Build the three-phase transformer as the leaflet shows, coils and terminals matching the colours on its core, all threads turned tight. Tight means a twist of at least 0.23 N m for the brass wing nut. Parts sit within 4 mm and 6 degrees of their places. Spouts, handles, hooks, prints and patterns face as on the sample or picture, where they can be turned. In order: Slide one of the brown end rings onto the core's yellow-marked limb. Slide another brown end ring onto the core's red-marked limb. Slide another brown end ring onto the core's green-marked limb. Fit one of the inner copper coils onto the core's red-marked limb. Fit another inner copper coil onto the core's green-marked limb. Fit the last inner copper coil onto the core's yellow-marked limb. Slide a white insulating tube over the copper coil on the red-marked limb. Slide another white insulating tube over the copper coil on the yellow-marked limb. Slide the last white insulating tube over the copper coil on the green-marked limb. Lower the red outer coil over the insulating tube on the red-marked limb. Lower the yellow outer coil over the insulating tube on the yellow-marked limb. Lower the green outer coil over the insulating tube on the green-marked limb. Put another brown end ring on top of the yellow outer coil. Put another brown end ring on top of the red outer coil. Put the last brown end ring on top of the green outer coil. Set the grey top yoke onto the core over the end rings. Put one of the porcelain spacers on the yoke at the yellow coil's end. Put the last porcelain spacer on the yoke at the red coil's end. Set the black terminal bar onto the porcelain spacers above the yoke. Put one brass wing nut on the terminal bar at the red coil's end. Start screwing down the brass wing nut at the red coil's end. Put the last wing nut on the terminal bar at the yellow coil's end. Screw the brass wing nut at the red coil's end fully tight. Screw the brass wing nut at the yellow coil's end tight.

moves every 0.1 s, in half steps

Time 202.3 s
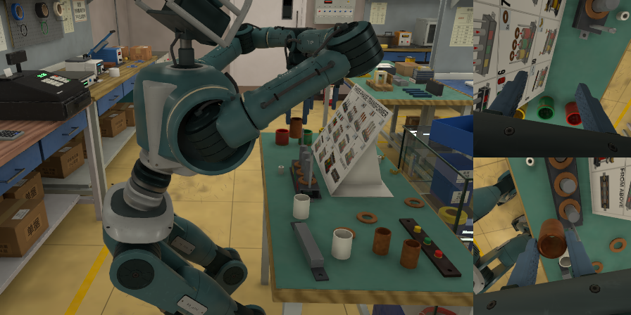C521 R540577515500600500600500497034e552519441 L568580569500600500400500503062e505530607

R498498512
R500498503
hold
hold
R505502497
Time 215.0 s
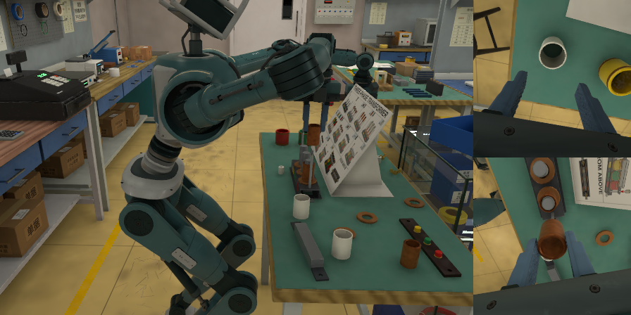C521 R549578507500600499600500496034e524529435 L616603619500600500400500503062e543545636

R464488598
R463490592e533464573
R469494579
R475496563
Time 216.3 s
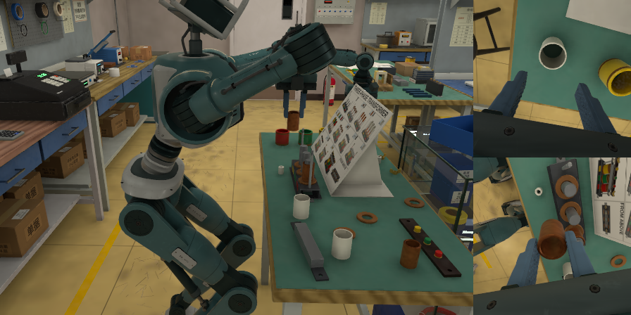C521 R541577531500600499600500496034e534520456 L615603619500600500400500503062e543545636

R526510488
R534516482
R537526482
R536534483
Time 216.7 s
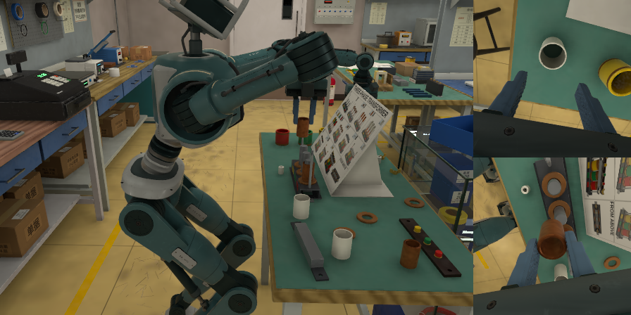C521 R548582527500600499600500496034e535524454 L615603619500600500400500503062e543545636

R526544488
R514550493e507518495
R504544498
R500532500
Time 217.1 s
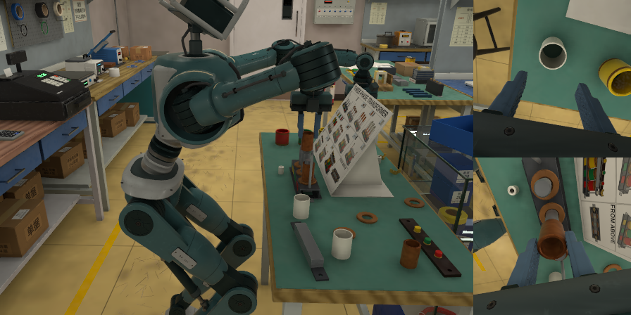C521 R551592526500600499600500496034e537528453 L615603619500600500400500503062e543545636

R498528499
R498530499
R500538500
R499546502
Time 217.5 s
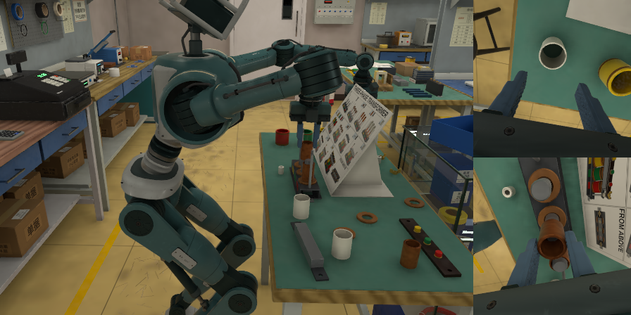C521 R551600526500600499600500496034e538532453 L615603619500600500400500503062e543545636

R499548502
R500542500
R500530500
R498518499
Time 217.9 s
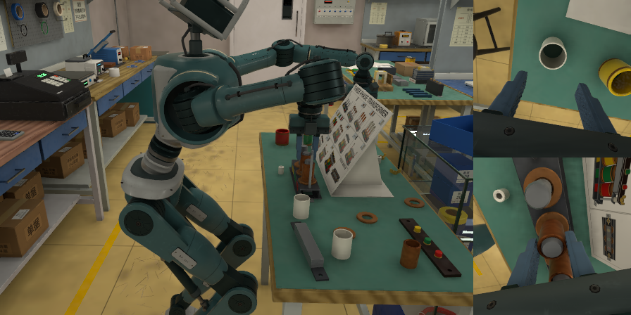C521 R551608526500600499600500496034e540536454 L616603619500600500400500503062e543545636

hold
R500500500
R500500500500500500505
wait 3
R500500500500500500517
hold
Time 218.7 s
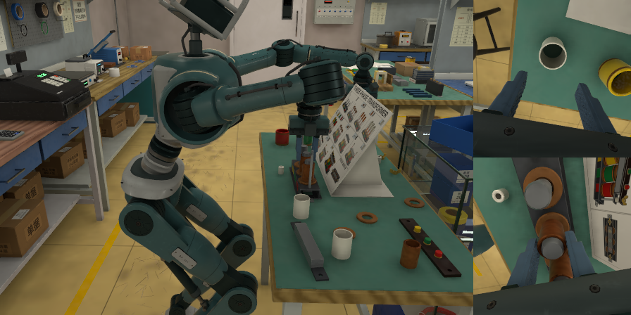C521 R551609526500600499600500496038e540537454 L615603619500600500400500503062e543545636

hold
hold
hold
hold
R500494500
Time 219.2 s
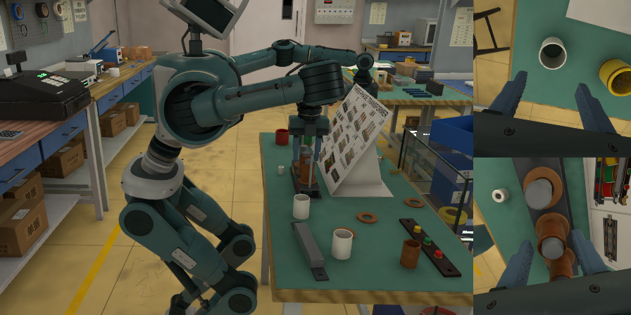C521 R551609526500600499600500496051e541537454 L615603619500600500400500503062e543545636

R500482500
R501462498e490476497
R503438497
R505426491
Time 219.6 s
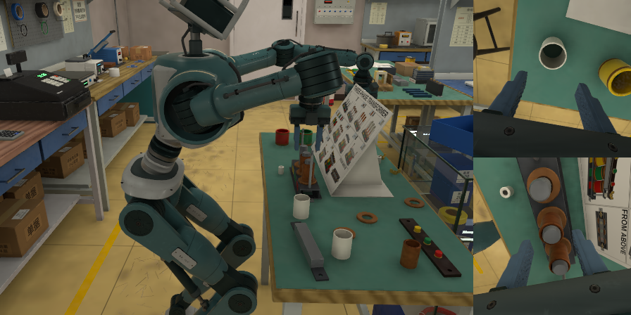C521 R551598525500600499600500496051e538532453 L615603619500600500400500503062e543545636

R508426478
R514440462500502500506
R521460447
R529480430
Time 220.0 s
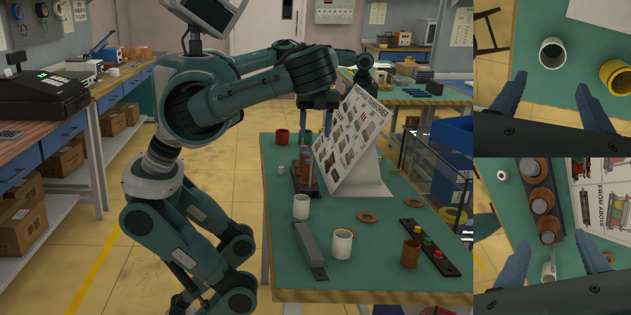C521 R554587516500600500600500496057e533529446 L615603619500600500400500503062e543545636

R534500414e463516439
R538516403
R539520399
R539522396
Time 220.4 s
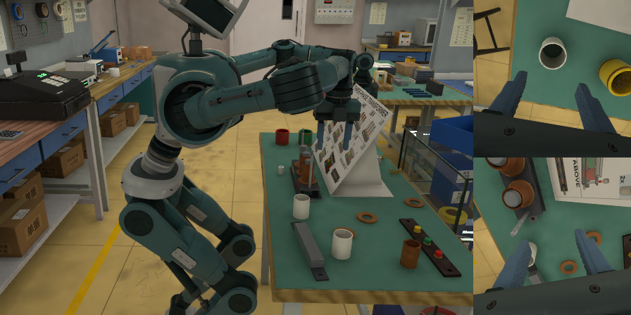C521 R563590494500600500600500496057e524535432 L616603619500600500400500503062e543545636

R540522398
R539522399e465522464
R539520399
R539520399
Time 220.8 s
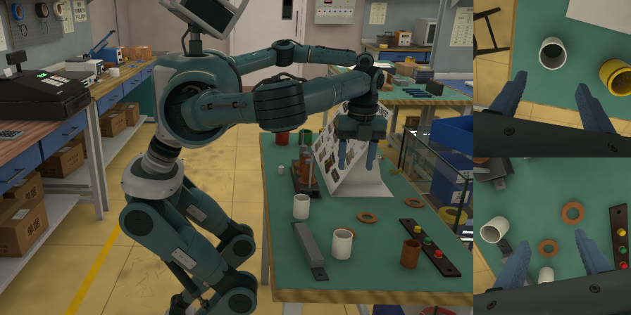C521 R571594472499600500600501496057e516541423 L615603619500600500400500503062e543545636

R540522398
R540522398
R539522399
R540520398
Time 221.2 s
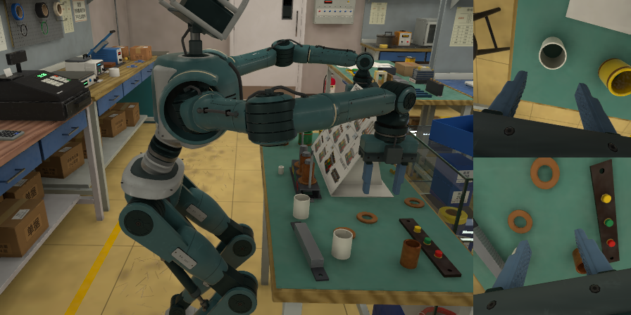C521 R580599449499600500600501496057e512546419 L615603619500600500400500503062e543545636

R539520399e501508498
R534518411e506502502
R528514427
R523512446
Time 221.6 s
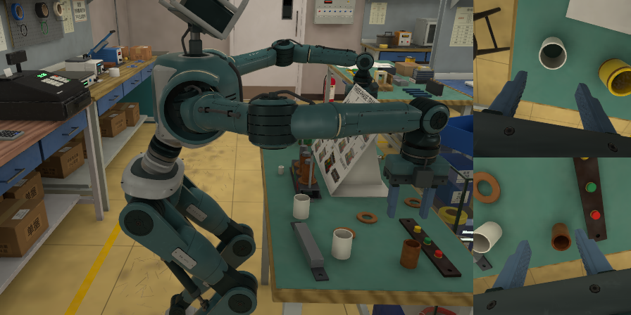C521 R587603431499600501600501495057e513547419 L616603619500600500400500503062e543545636

R516508466
R509502484
R502500494
R501500498
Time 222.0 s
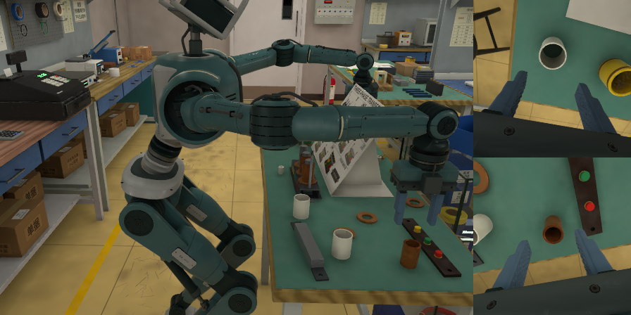C521 R588604427500600500600500496057e514548420 L615603619500600500400500503062e543545636

hold
hold
R498506499
R498514496
R499526492
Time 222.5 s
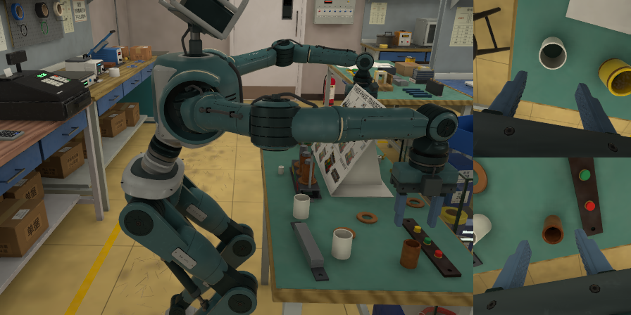C521 R588605427500600500600500496057e514549420 L615603619500600500400500503062e543545636

R499536489
R499540489
R499538492500498500500
R501534496
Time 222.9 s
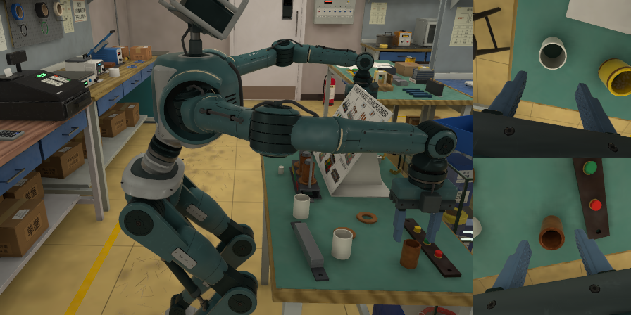C521 R588613425500600500600500496057e514551419 L615603619500600500400500503062e543545636

R498528499
R500518500
R500510500
hold
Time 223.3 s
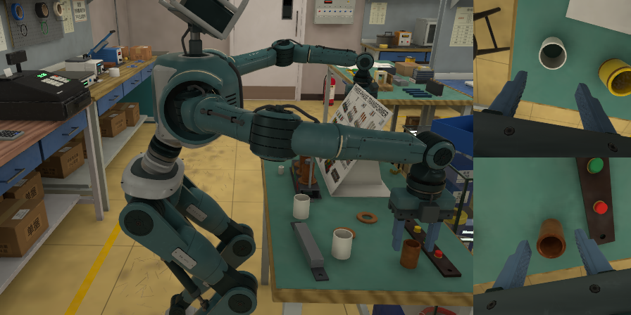C521 R588617425500600500600500496057e514553419 L615603619500600500400500503062e543545636

hold
R500500500500500500473
hold
hold
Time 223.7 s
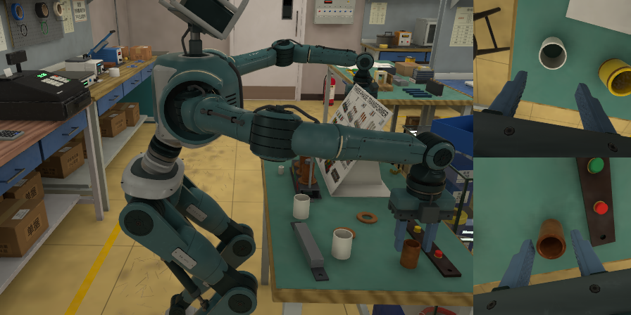C521 R588618425500600500600500496042e514553419 L615603619500600500400500503062e543545636

hold
hold
hold
hold
R500500500500500500495
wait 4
R500490500
R500474500
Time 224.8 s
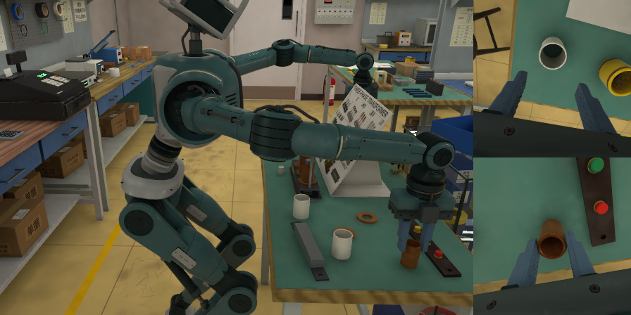C521 R588617424499600500600501496034e514553419 L616603619500600500400500503062e543545636

R500448503
R498430509
R493420518
R487424531e492466501
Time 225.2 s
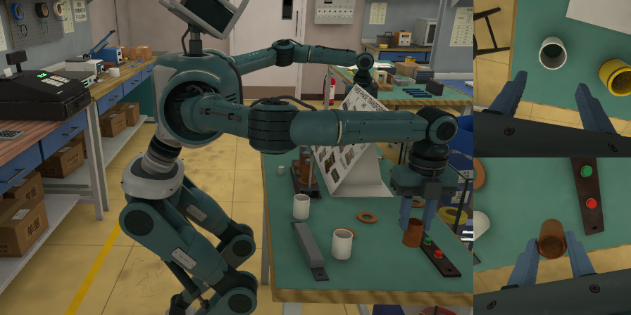C521 R587603427500600500600500496034e513549419 L616603619500600500400500503062e543545636

R481436550e492468501
R475450566e488480498
R468466581
R463476592
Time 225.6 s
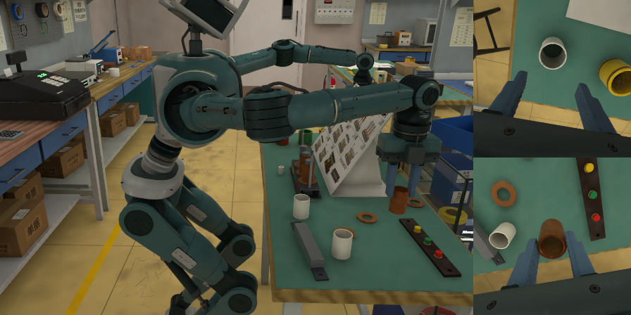C521 R582592440500600500600500496034e511544419 L616603619500600500400500503062e543545636

R461482598
R461484601
R460486602
R459486604e517476517
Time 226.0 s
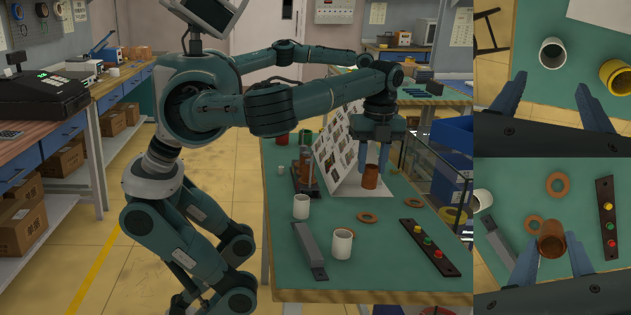C521 R573589462500600499600500496034e512542420 L616603619500600500400500503062e543545636

R460484602
R460484602
R461486601
R461486601
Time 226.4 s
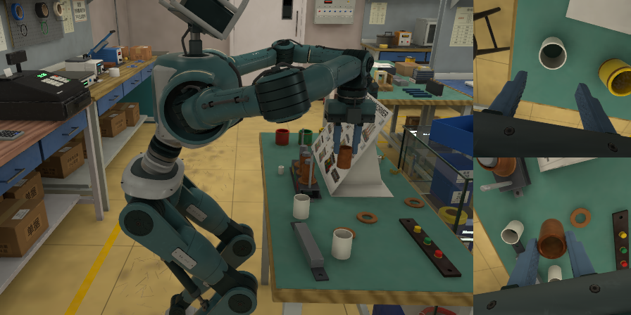C521 R564586485500600499600500496034e518536426 L616603619500600500400500503062e543545636

R461484601e538466548
R461484601e538464554
R460484602e540466561
R460484602e539466568
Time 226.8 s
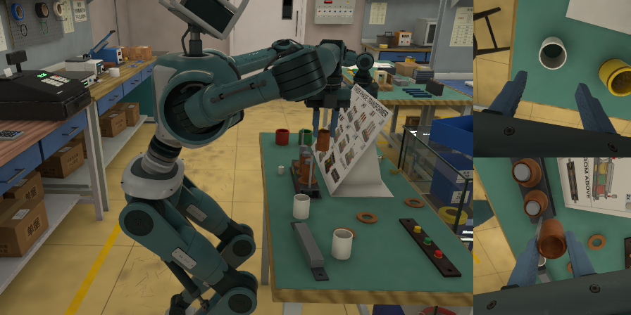C521 R556582507500600499600500496034e527529438 L616603619500600500400500503062e543545636

R461484601e537468574
R461484601e533468578
R462486599e528470582
R463486595e521472583
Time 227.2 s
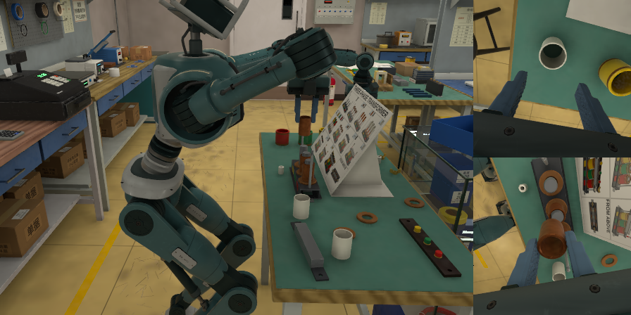C521 R547579529500600499600500496034e534521456 L616603619500600500400500503062e543545636

R468486581
R474490564
R484494544
R491496526
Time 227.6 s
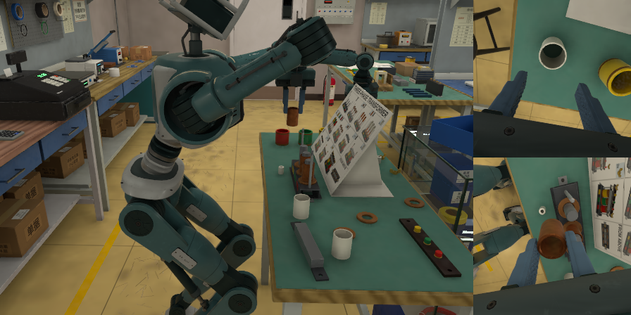C521 R541577544500600499600500496034e537518469 L615603619500600500400500503062e543545636

R497496510
R499498502
hold
hold
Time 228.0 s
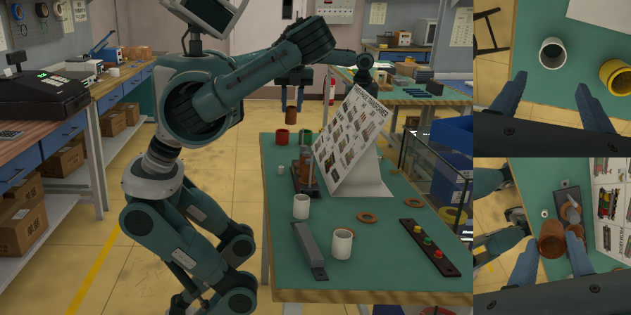C521 R541577545500600499600500496034e537518471 L616603619500600500400500503062e543545636

R505502497
R514504493
R526510488
R534516485
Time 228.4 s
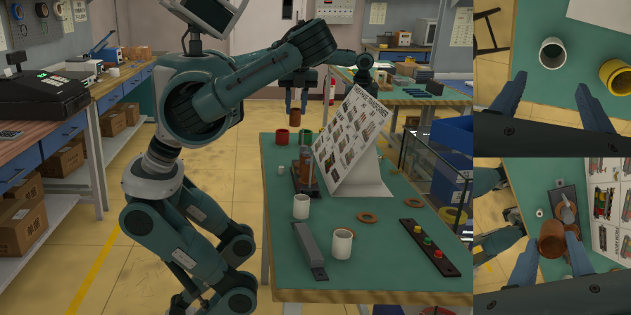C521 R545579543500600499600500496034e537519469 L615603619500600500400500503062e543545636

R537526482
R533536483
R523546488
R512550495
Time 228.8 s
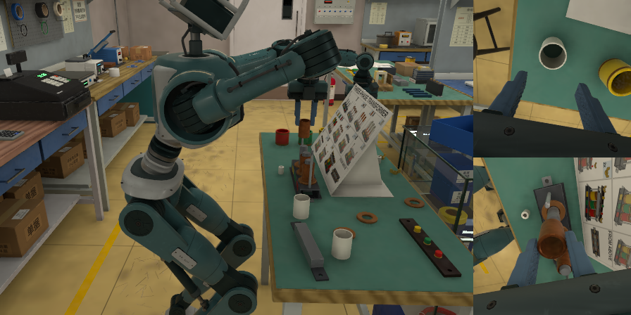C521 R551587540500600499600500496034e540524467 L616603619500600500400500503062e543545636

R504542498
R500532500e504506501
R500528500
R500530500
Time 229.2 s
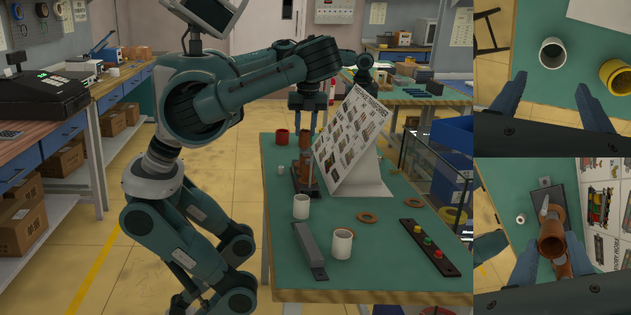C521 R551595540500600499600500496034e541527467 L615603619500600500400500503062e543545636

R500538500
R500546500
R498546499
R499540502
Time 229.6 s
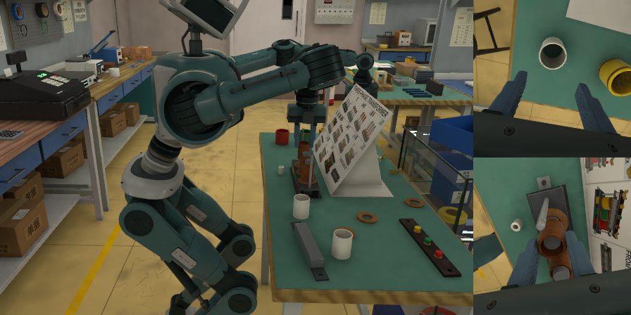C521 R551605540500600499600500496034e543531468 L616603619500600500400500503062e543545636

R500530500
R500518500
R500508500
hold
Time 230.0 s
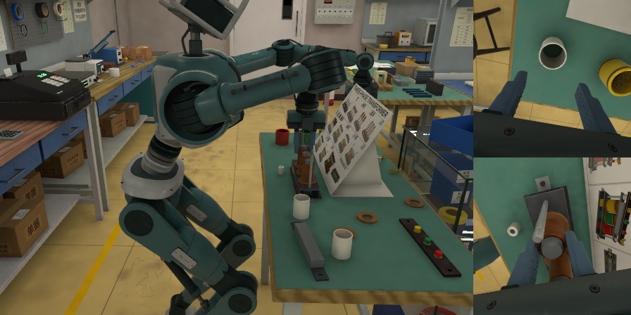C521 R551608540500600499600500496034e545534468 L615603619500600500400500503062e543545636

hold
R500500500500500500516
hold
hold
hold
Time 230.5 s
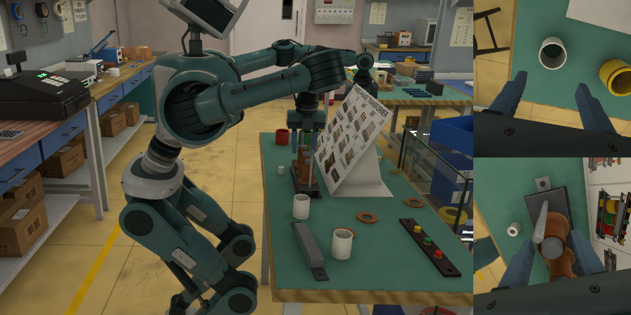C521 R551608540500600499600500496050e545534469 L615603619500600500400500503062e543545636

hold
hold
R500494500
R500484500
R500464500
